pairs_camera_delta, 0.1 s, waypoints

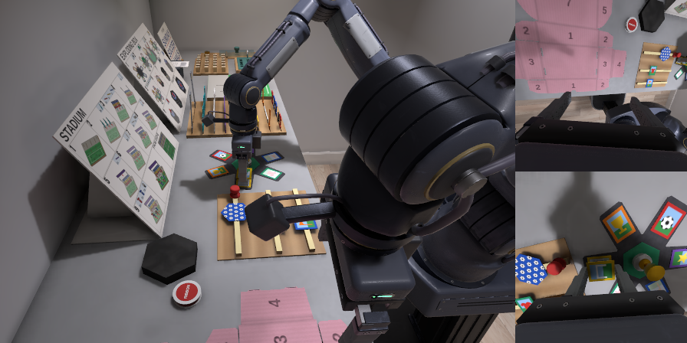R -37 -2 941, -1 82 57, 4 -57 82, 49. L 87 119 382, -3 65 76, -6 -76 65, 110. Base. Camera 567, 1 -82 -57

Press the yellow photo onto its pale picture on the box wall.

R: position x=+0 y=+0 z=+0 rotation rx=+0.0 ry=+0.0 rz=+0.1 grip=-2 | L: position x=+0 y=+0 z=+0 rotation rx=+0.0 ry=+0.3 rz=+0.2 | base forward=+0 left=-1 turn_left=+0.0
